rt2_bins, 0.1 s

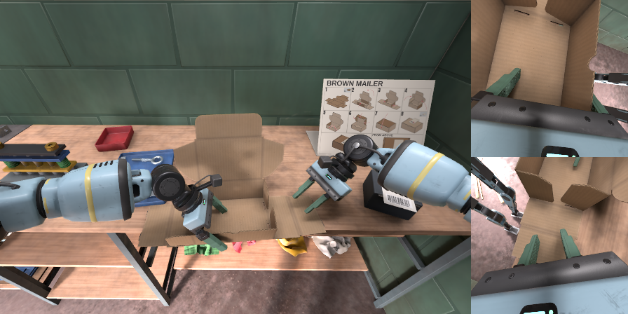R 534 -198 50, -19 61 -77, 85 49 17, 42. L 470 38 23, -5 -57 -82, -100 -3 8, 109. Base. Head 0 40. Camera 168 0 528, 77 0 -64, 0 -100 0

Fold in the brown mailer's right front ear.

0 135 137 128 136 146 113 141 128 128 128 128 128 128 0 128 128 128 128 128
